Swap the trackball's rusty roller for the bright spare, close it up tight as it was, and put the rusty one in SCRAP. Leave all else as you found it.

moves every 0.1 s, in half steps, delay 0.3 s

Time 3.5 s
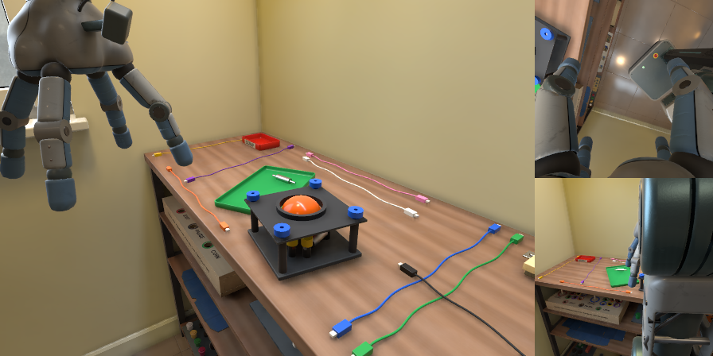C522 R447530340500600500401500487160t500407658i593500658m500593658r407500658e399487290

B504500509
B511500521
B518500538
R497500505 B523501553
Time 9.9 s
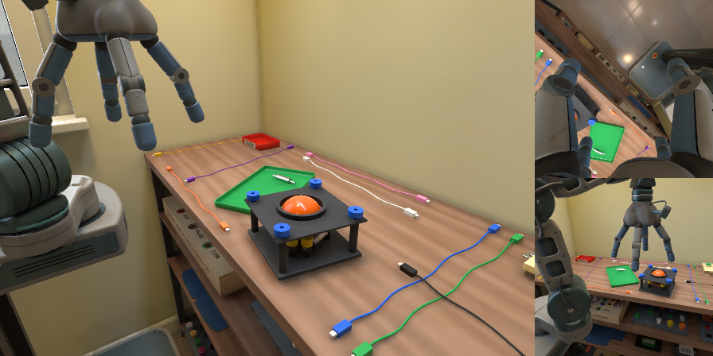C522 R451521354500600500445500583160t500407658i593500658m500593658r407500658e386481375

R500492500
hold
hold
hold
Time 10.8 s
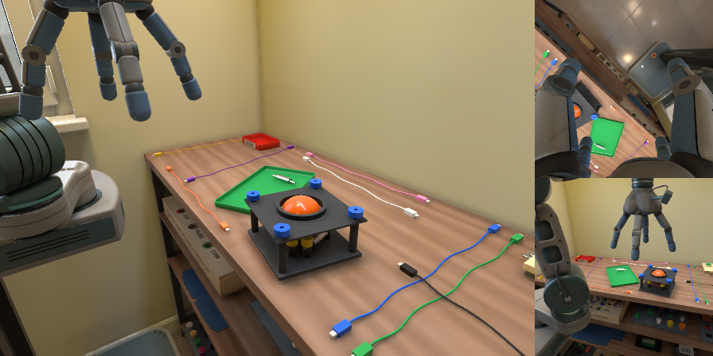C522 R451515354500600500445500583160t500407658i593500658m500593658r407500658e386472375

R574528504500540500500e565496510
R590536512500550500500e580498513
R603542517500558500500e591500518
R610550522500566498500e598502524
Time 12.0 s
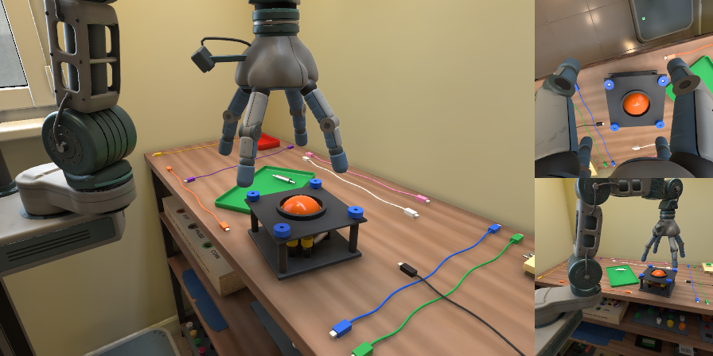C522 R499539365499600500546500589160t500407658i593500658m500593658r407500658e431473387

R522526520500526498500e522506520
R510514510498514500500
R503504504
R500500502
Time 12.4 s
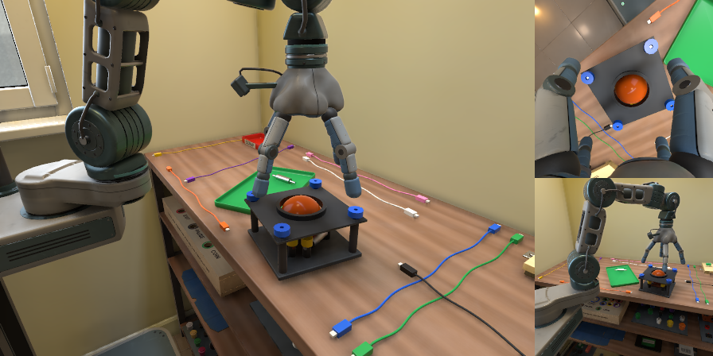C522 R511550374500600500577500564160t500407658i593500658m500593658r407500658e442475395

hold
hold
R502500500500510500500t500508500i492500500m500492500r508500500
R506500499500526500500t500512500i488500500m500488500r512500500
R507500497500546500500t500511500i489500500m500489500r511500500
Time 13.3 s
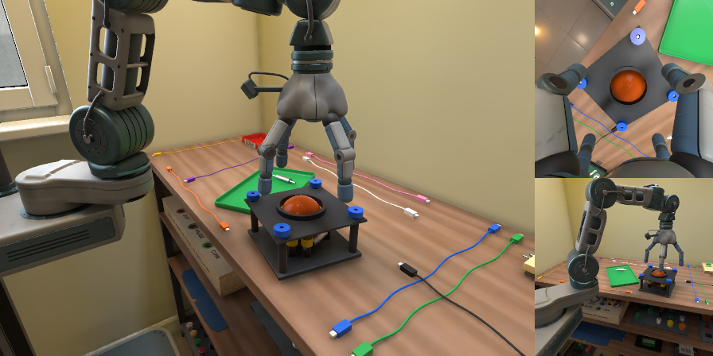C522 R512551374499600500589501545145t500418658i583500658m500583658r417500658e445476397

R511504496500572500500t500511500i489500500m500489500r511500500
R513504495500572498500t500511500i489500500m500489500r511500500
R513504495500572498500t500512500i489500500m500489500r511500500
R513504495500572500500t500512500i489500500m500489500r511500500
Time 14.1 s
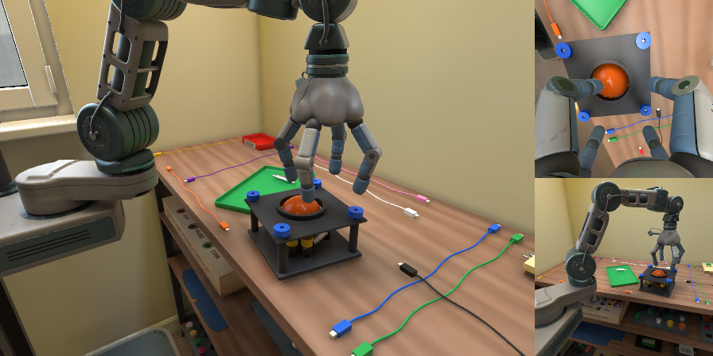C522 R518552372500600500583500444090t500448658i557500658m500557658r443500658e451479398

R513504495500572500500t500511500i487500500m500487500r513500500
R513506495500572500500t500506500i487500500m500487500r513500500
R513506495500572498500t500504500i494500500m500494500r506500500
R513504495498572498500t500502499i498500499m500498499r502500499
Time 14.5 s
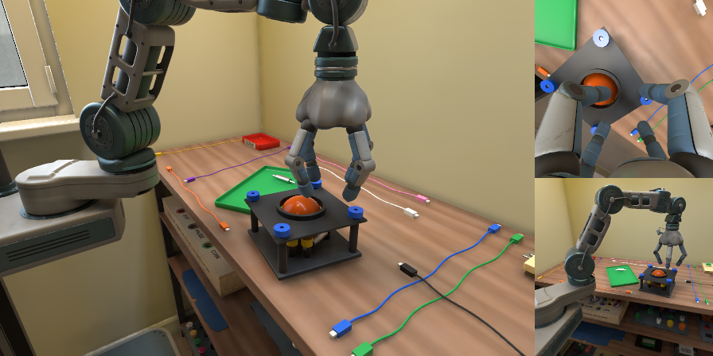C522 R521553372500600500544500410060t500463658i542500658m500542658r458500658e454481399

R513502495498572500500t500506498i492500497m500492497r508500497
R514504497500572500500t500501500i497500500m500498500r503500500
R513506495500572500500t500499501
R511506496500572500500
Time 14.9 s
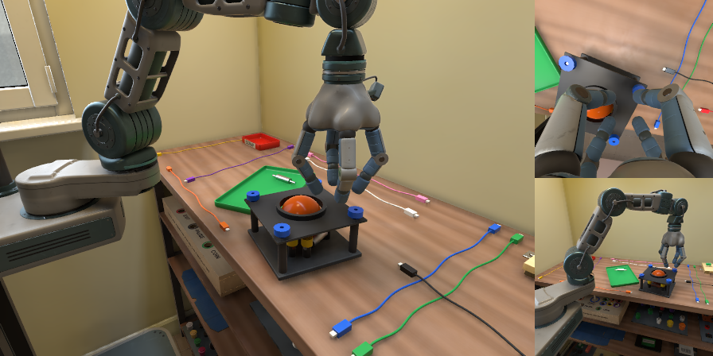C522 R523554370500600500492500400043t500470658i532500658m500532658r468500658e457483399

R511506496500572500500i501500500r499500500
R513506495500572498500t500499500
R513504495500572498500
R511506496500572500500
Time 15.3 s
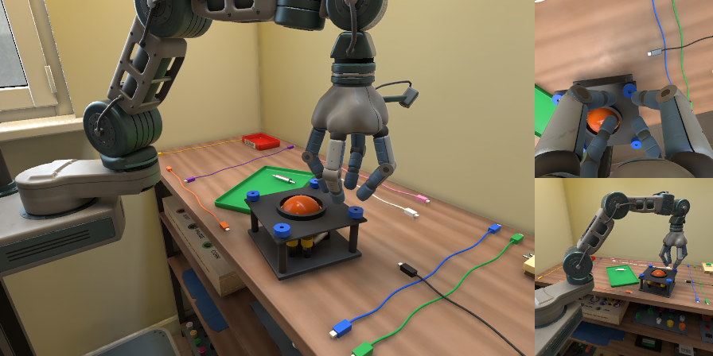C522 R526555370500600500442500418039t500471658i529500658m500530658r471500658e460486398

R512506498500568500500
R510506498500552500500
R508504499500536500500
R504502497500518500500
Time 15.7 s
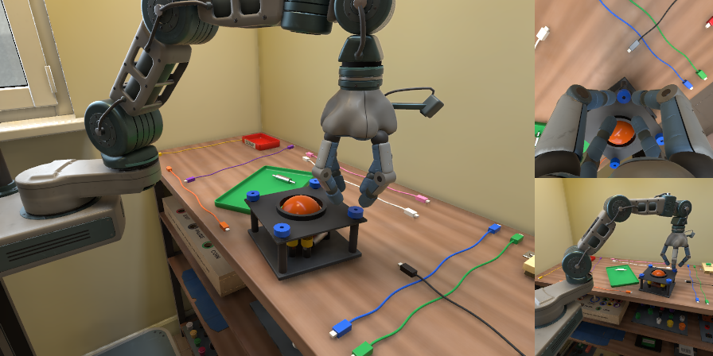C522 R529557369500600500409500459040t500470658i529500657m500530658r471500657e463489398

hold
hold
R500512500
R502526500
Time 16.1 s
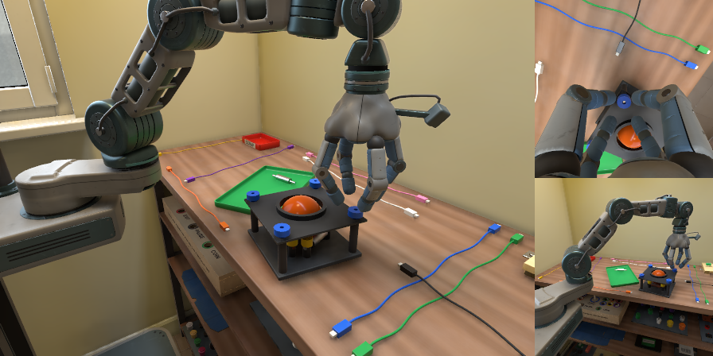C522 R530558368500600500401500486040t500470658i529500657m500530658r471500657e465491397

R502532500
R500528500
R500518500
hold
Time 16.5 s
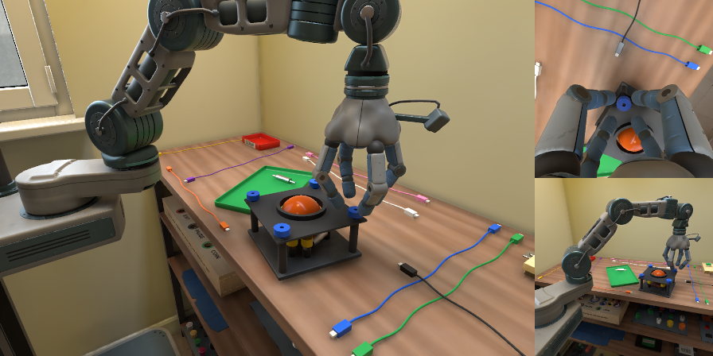C522 R531560368500600500401500486040t500470658i529500657m500530658r471500657e465491397

hold
hold
Rt500505500i496500500m500494500r504500500
hold
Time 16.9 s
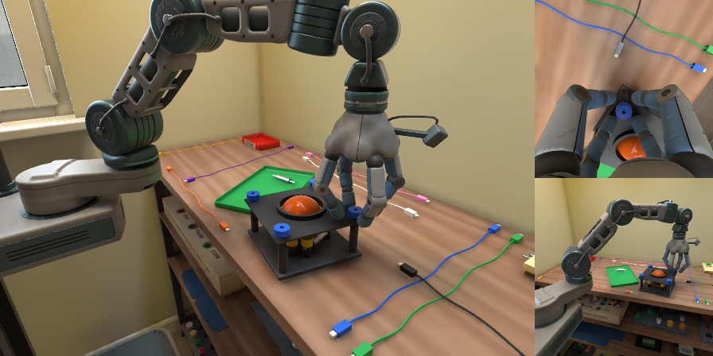C522 R531564368500600500401500486040t500470658i529500657m500530658r471500657e465492397

Rt500505500i496500500m500494500r504500500
Rt500506500i495500500m500494500r505500500
Rt500505500m500494500
Rt500506500i495500500m500494500r505500500
Rt500506499i495500500m500499499r505500500
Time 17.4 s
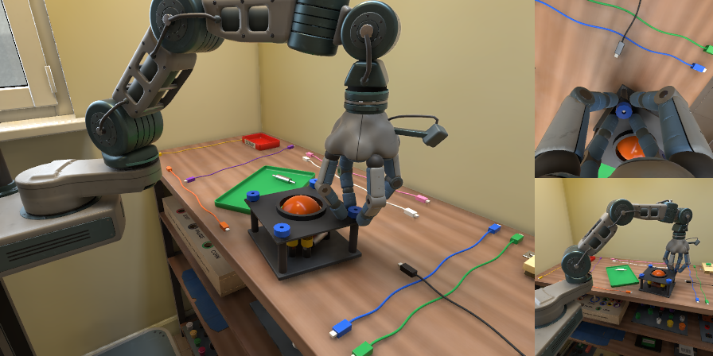C522 R531564368500600500401500486029t500476658i525500657m500524658r475500657e465492398

Rt500501499i495500500r505500500
Rt500500499i495500500r499500500
Rt500505498i495500497m500491497r505500497
Rt500512495i487500492m500483492r515500492
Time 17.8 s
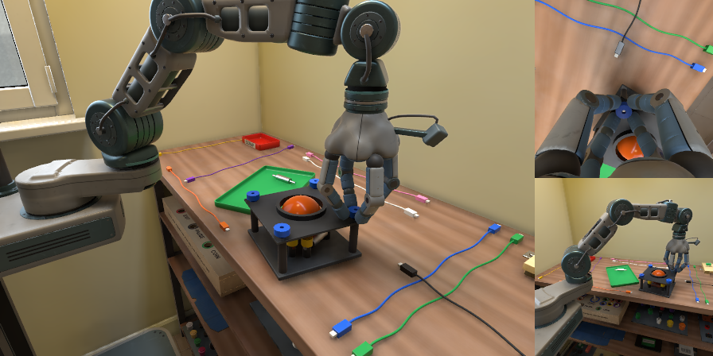C522 R531564368500600500401500486021t500481658i520500657m500521658r479500658e465492398

Rt500513494i484500491m500481491r518500491
R500498500500476500500
R500498500500432500500t500512494m500481491r517500491
R500498500500398500500i484500492
R498498500500386500500t500514493i482500490m500479489r520500490
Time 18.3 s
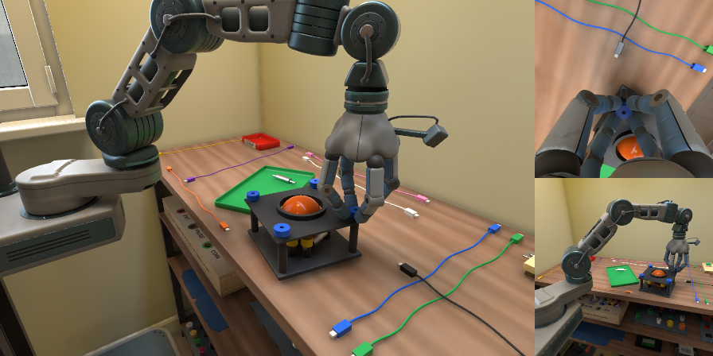C522 R531564368500600500401500486018t500483657i518500657m500520657r481500657e465492398

R498498500500386500500t500515492i480500489m500476487r522500488
R500498500500386500500t500516491i479500487r523500487
R500498498500384500500t500516492i479500488
R500498498502384500500
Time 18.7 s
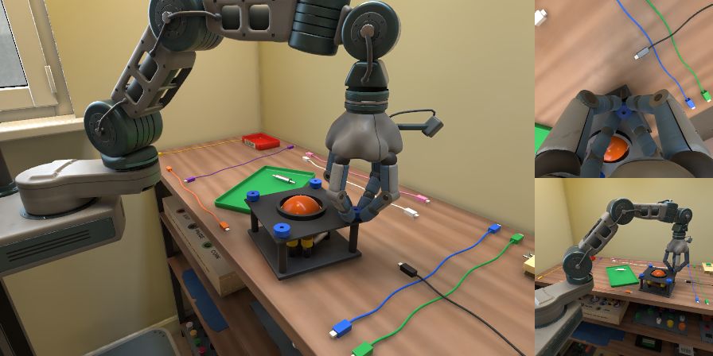C522 R531564368500600500429500430018t500483657i518500657m500519657r481500657e465491397

R500498498502386500500
R500498498500386500500
R500498498500386498500
R500498498500386500500
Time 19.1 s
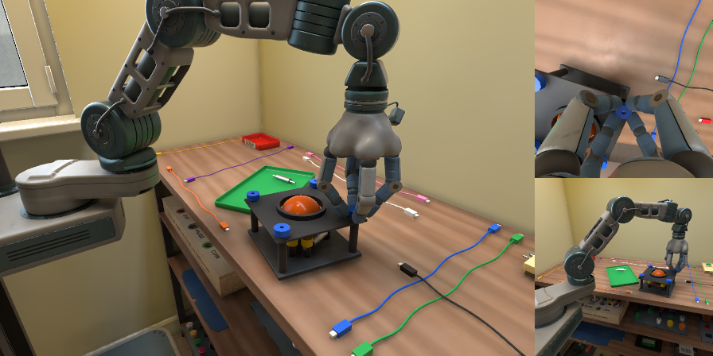C522 R531564368500600500505500400017t500483657i518500656m500519657r481500657e465490395

R502498498500386500500
R502498498500386500500
R502498498502384500500
R502498498500384500500
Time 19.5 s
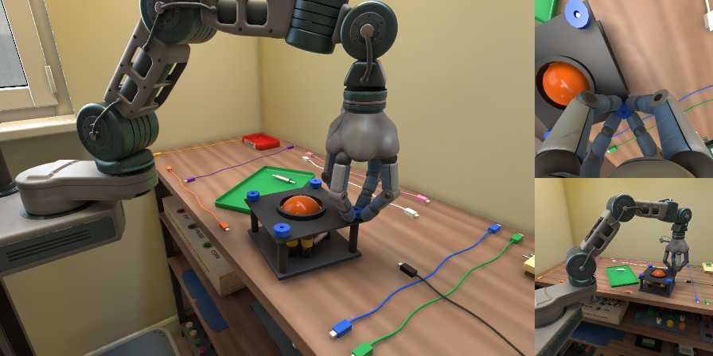C522 R530564368500600500577500436017t500483657i518500656m500519657r481500657e464488393

R502498498500386500500
R502498498500386500500
R504498497500386500500
R502498500500386498500
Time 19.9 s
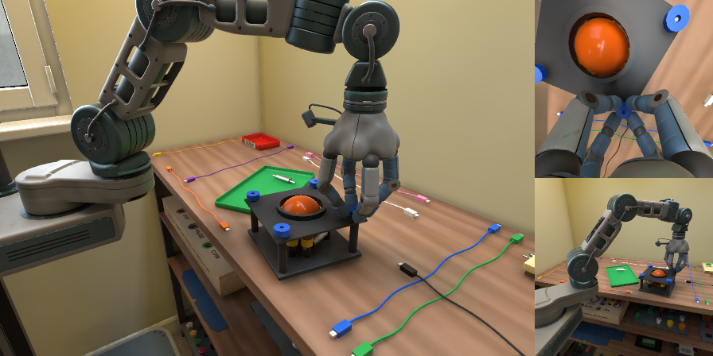C522 R530564368500600500600500504017t500483657i518500656m500519657r481500657e463488391

R502498500500386498500
R502498500500384500500
R502498500500384500500
R502498500500386500500
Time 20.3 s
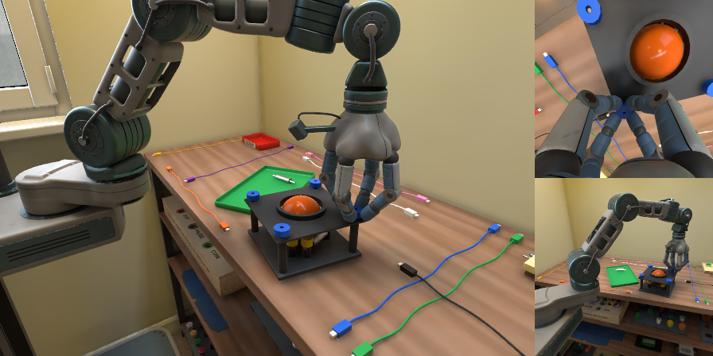C522 R530564368500600500556500583017t500483657i518500656m500519657r481500657e462487388

R502498500500386500500
R502498502500386500500
R502498500500410500500
R500498500500454500500
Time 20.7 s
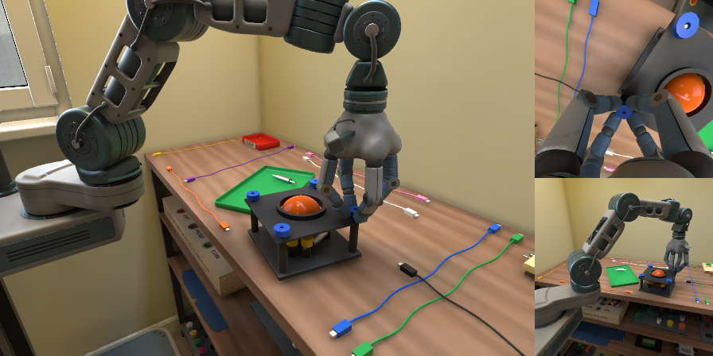C522 R530564368500600500475500597017t500483657i518500656m500519657r481500657e462488386

hold
hold
hold
hold
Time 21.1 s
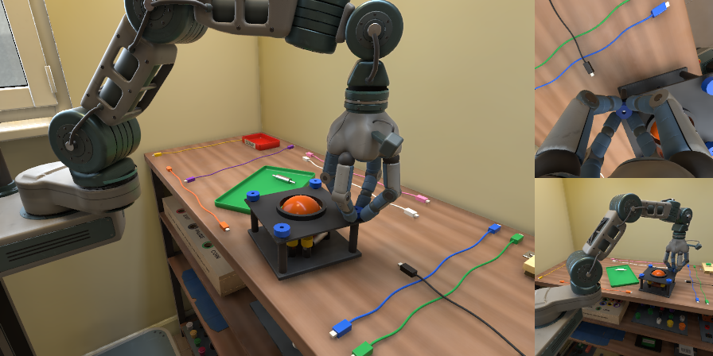C522 R531564368499600500424500565017t500483657i518500656m500519657r481500657e461488384

R500498502
hold
R500496502
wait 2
Rt500508496i489500494m500487494r512500494
R500496502500508498500t500499500i499500500m500499500r499500500
R500498502500546498500t500498500i502500500m500502500r498500500
R500498502500588500500t500496500i504500500m500504500r496500500
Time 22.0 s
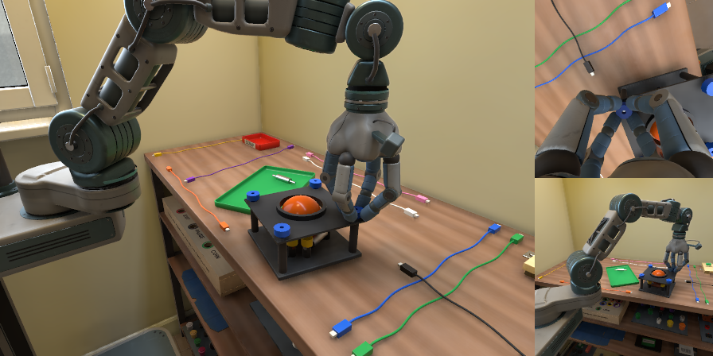C522 R531564368499600500424500565017t500483657i518500657m500519657r481500657e461488384

R500500502500610502500t500494500i506500500m500505499r494500500
R500500500500614500500t500494500i506500500r496500501
R500500498500614500500r498500500
R498500498500614500500t500499500i501500500m500501500
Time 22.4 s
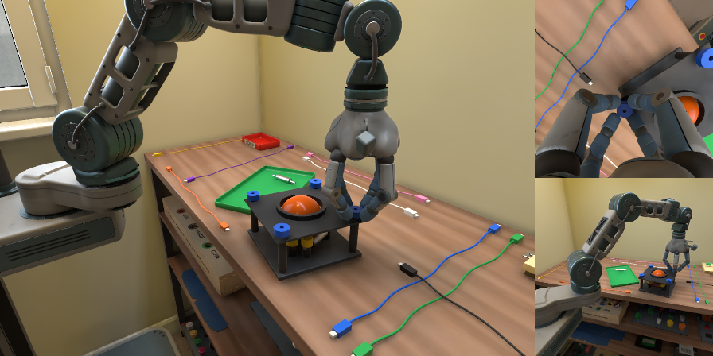C522 R531564368500600500457500591025t500479657i522500657m500522658r478500657e461488385

R498500500500612500500
R500500502500612500500i499500500
R500500500500614500500
R500500498500614502500
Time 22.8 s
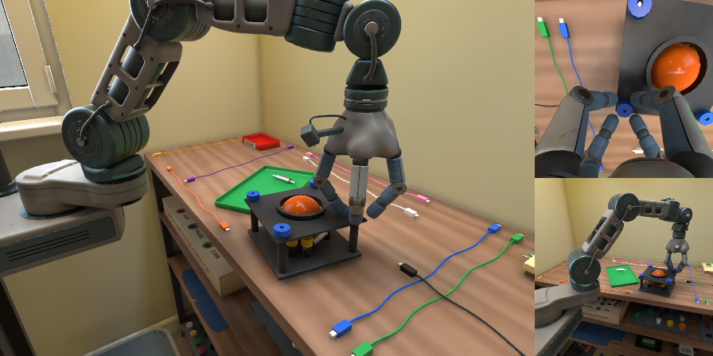C522 R531564368500600500538500592032t500474657i526500657m500526657r475500657e462487388

R500500500500614500500
R500500500500612500500
R500500500500612500500
R500500500500614500500
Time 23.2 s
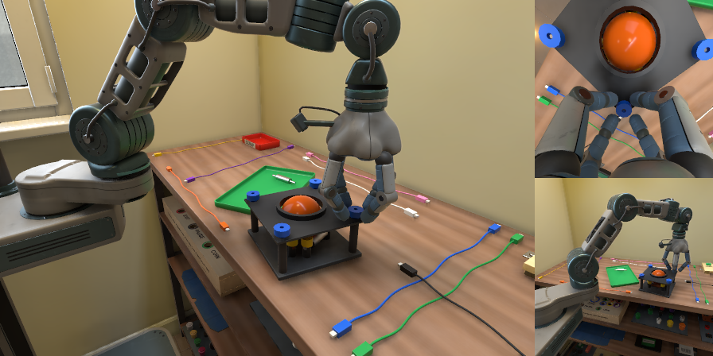C522 R531564368500600500594500534032t500474657i526500657m500526657r475500657e463488390

R500500500500614500500
R500500500500612500500
R500500500500612500500
R500500500500614500500
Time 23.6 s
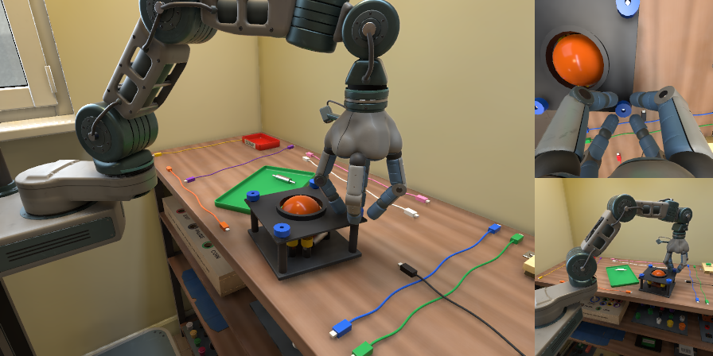C522 R531564368500600500589500454032t500474657i526500657m500526657r475500657e464488393

R498498500500614500500
R500500500500614500500
R500500502500612500500
R500500500500612500500
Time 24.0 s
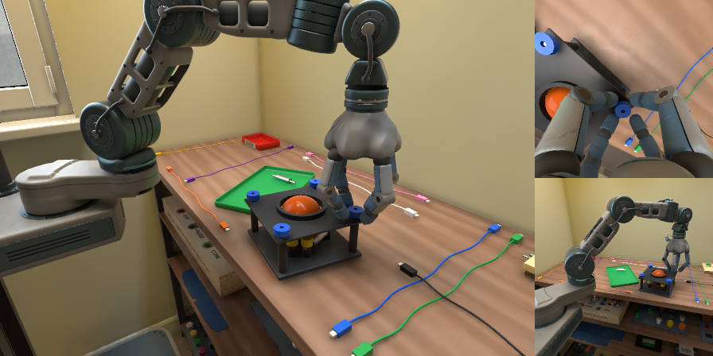C522 R531564368500600500526500403032t500474657i526500657m500526657r475500657e464490395

R500500500500614500500
R500500500500614500500
R500500500500612500500
R500500502498604500500
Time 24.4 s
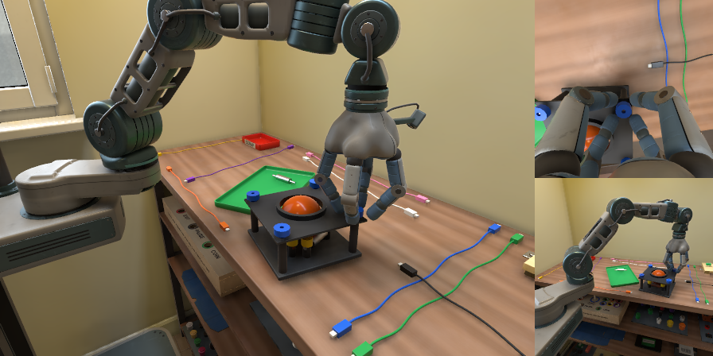C522 R531564368500600500456500410032t500475657i526500657m500526657r475500657e465491396

R500498500498568500500
R500500502500526500500
R500500498
hold
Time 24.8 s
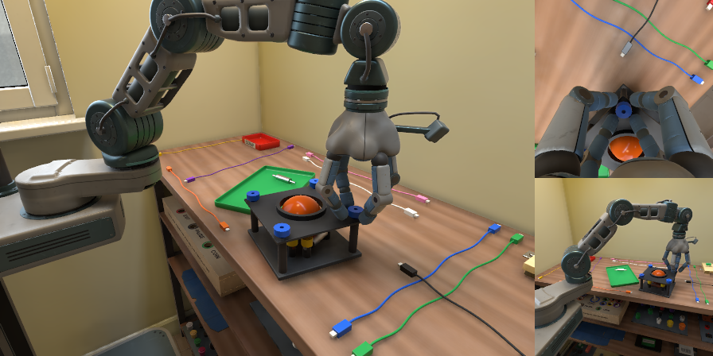C522 R531564368500600500403500476032t500475657i526500657m500526657r475500657e465492398

Rt500505500i496500500m500495500r504500500
hold
Rt500505500i495500500m500495500
Rt500505500i495500500m500495500r504500500
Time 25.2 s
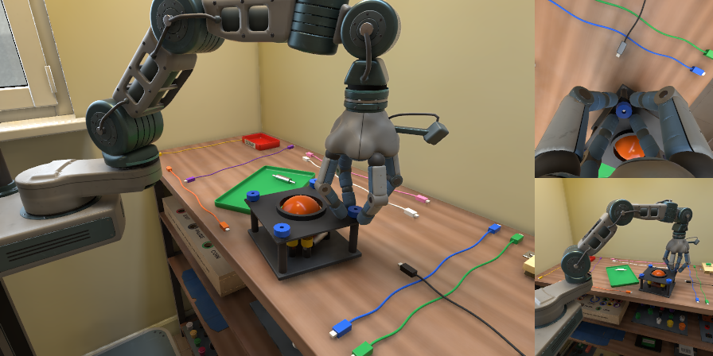C522 R531564368500600500402500481032t500475657i526500657m500526657r475500657e465492398

R500500500500490500500t500505500i495500500m500500499r504500500
R500500500500452500500t500501500i499500500m500498499r499500500
R500500500500412500500t500505497i493500497m500491496r506500497
R498500500500390500500t500509495i487500493m500484493r514500493
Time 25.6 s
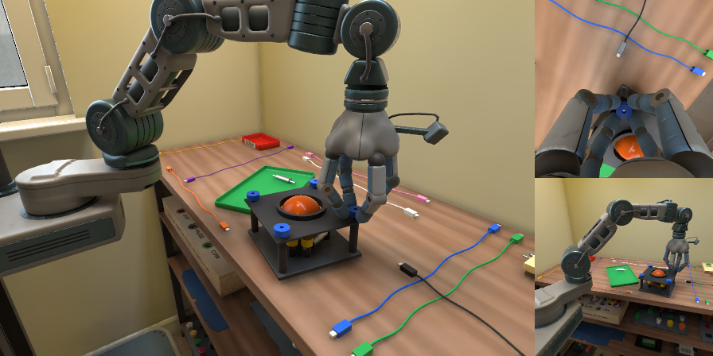C522 R531564368500600500402500480022t500481658i520500658m500521658r479500657e465492398

R498500500500386500500t500512493i482500490m500480490r518500490
R500500500500386500500i483500491r517500491
R500498500500386500500m500482491r516500492
R500498498500386500500t500511495
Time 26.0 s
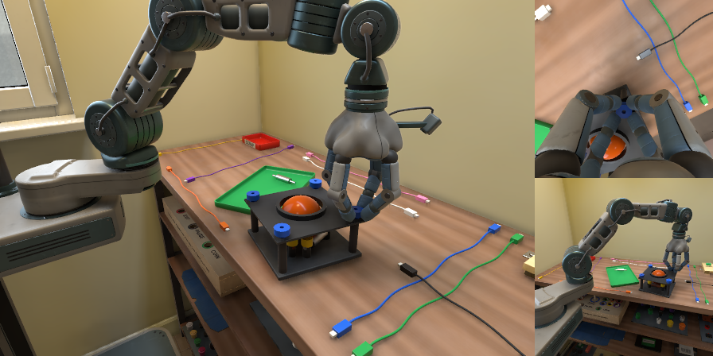C522 R531564368500600500433500426019t500482657i519500657m500520657r480500657e465491397

R500498498500386500500
R500498498500384500500
R500498498502384500500
R500498498502386500500
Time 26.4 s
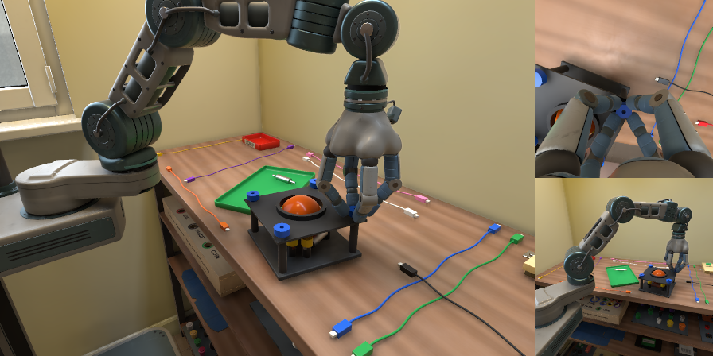C522 R531564368500600500499500400018t500482657i518500657m500519657r481500656e465490396

R502498500500386500500
R502498500500386500500
R502498498500386500500
R502498498500386500500
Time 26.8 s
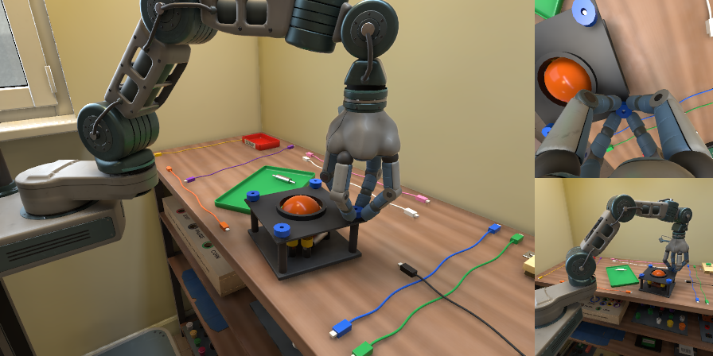C522 R530564368500600500580500440018t500482657i518500657m500519657r481500656e464489394

R502498500500386500500
R502498500500386500500
R502498500500384498500
R502498500500384498500
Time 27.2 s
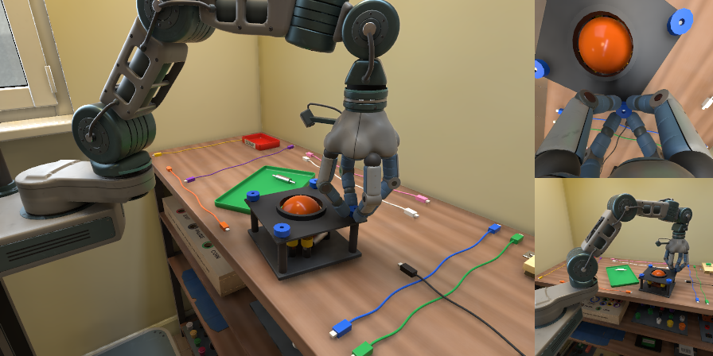C522 R530564368500600500598500519018t500482657i518500657m500519657r481500656e463488391

R502498500500386500500
R502498500500386500500
R502498500500386500500
R502498500500386500500
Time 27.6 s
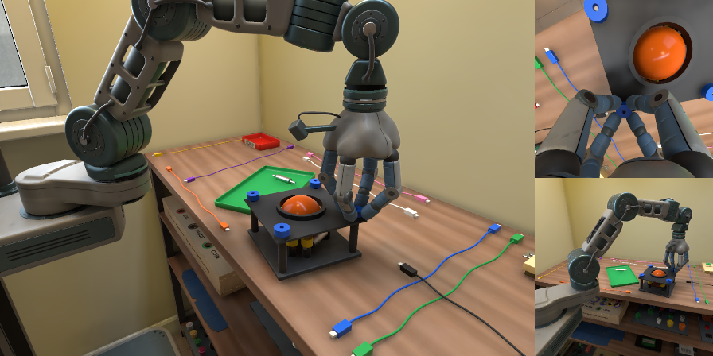C522 R530564368500600500551500586018t500482657i518500657m500519657r481500656e462487389

R502498502500386500500
R502498502500384498500e492502481
R500498502500392498500
R500498500500432500500
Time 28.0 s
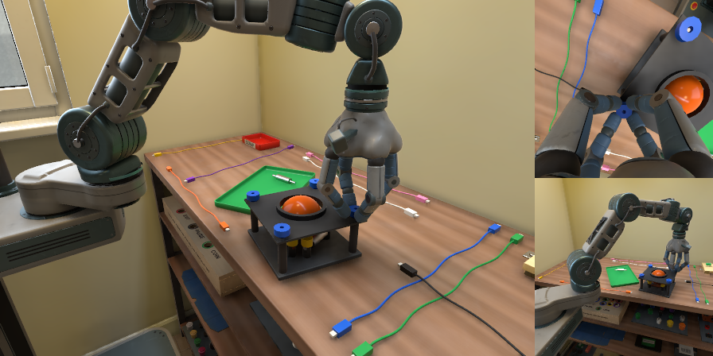C522 R530564368499600500481500598018t500482657i518500657m500519657r481500656e462488387

R500498500500474500500
hold
hold
Rt500508496i488500494m500487494r512500494
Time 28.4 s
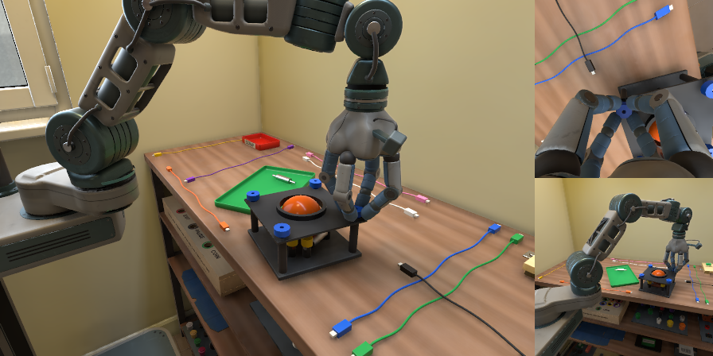C522 R531564368500600500421500561018t500482657i518500657m500519657r481500656e461488384

R500498502500510500500t500503499i496500498m500495498r504500498
R500498502500548500500t500499500i501500500m500501500r499500500
R500498502500588500500t500497500i503500500m500503500r497500500
R500500500500610500500t500496500i504500500m500504500r495500500
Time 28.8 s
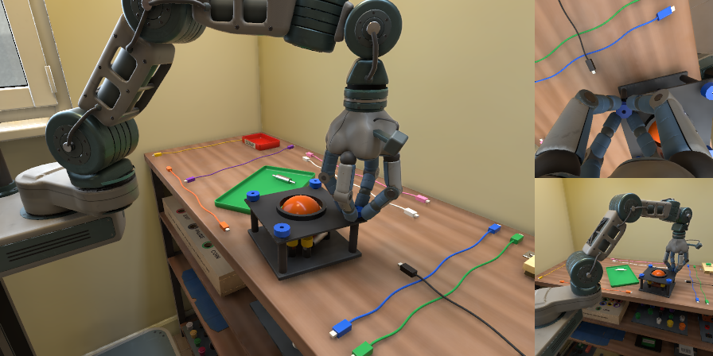C522 R531564368500600500421500561019t500482657i519500657m500520657r481500656e461488384

R500500500500614500500r497500500
R500500500500614500500t500498500
R500500500500614500500t500498500i502500500r499500500
R500500500500616500500t500498500m500501500
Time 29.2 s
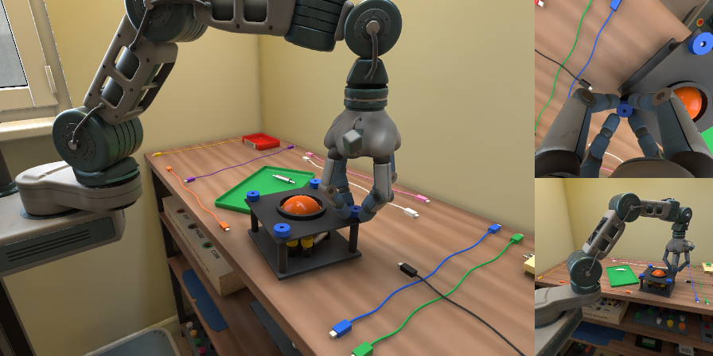C522 R531563368500600500473500596026t500478657i523500657m500523657r477500657e461488385

R500500500500616500500t500498500r499500501
R498500500500614500500i501500500m500501500r499500501
R498500500500614500500
R500500500500614500500
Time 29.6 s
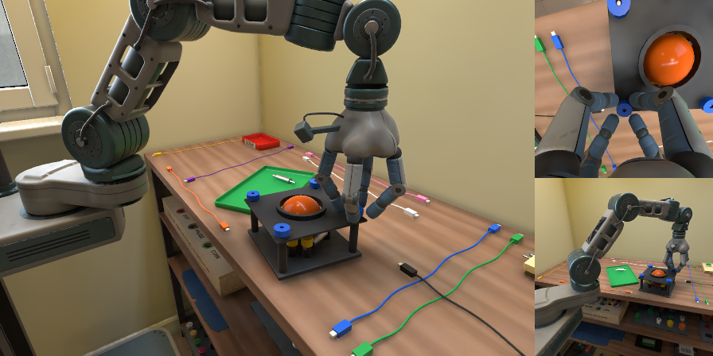C522 R531563368500600500553500585030t500476657i525500657m500525658r476500657e462487388

R500500500500614500500
R500500500500614500500
R500500500500614500500
R500500500500614500500
